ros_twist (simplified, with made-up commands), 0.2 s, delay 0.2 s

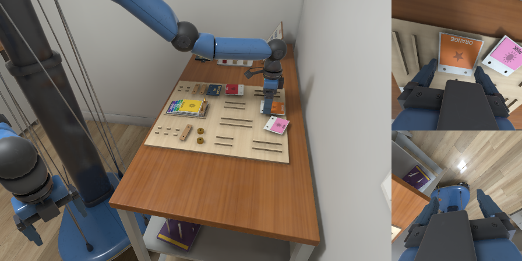R 474 -166 90, 0 0 -100, 0 -100 0, 94. L 462 646 36, 0 0 -100, 57 -82 0, 94. Base. Camera 940 -117 626, -60 48 -64, 66 75 -5

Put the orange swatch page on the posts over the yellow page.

right_twist: {linear: {x: 0.000, y: 0.000, z: 0.000}, angular: {x: 0.00, y: 0.00, z: 0.00}}
right_gripper: {position: 0.094}
left_twist: {linear: {x: 0.001, y: 0.000, z: -0.008}, angular: {x: -0.01, y: 0.01, z: 0.00}}
left_gripper: {position: 0.088}
cmd_vel: {linear: {x: 0.000, y: 0.000}, angular: {z: 0.00}}
